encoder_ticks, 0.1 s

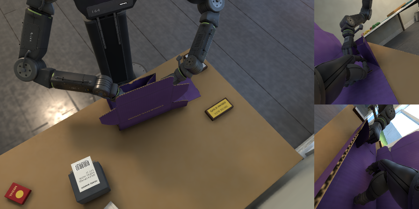R joints 37 38 -67 106 48 -48 -18, 448 -50 15, 21 -4 -98, 27 96 2, 70, tips 13 -2 104, 18 81 106, 3 81 105, -11 81 102, -23 80 90. L joints 35 52 -70 96 114 -43 -70, 389 116 -1, -12 -31 -94, -16 94 -29, 0, tips 27 -66 80, 24 -94 102, 4 -34 53, -9 -31 49, -19 -32 45. Torso joints 737. Base. Camera 970 -151 1038, -43 19 -88, 38 92 1
2468,2484,1288,3255,2591,1498,1838,70,13,-2,104,18,81,106,3,81,105,-11,81,102,-23,80,90,2452,2639,1255,3143,3340,1564,1254,0,27,-66,80,24,-94,102,4,-34,53,-9,-31,49,-19,-32,45,737,0,0,2048

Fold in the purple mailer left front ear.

2466,2476,1281,3237,2588,1500,1832,71,14,-1,105,21,85,104,3,81,105,-11,81,102,-23,81,89,2476,2593,1255,3085,3363,1457,1193,0,28,-66,80,25,-94,102,4,-34,53,-9,-31,49,-18,-32,45,736,0,0,2048
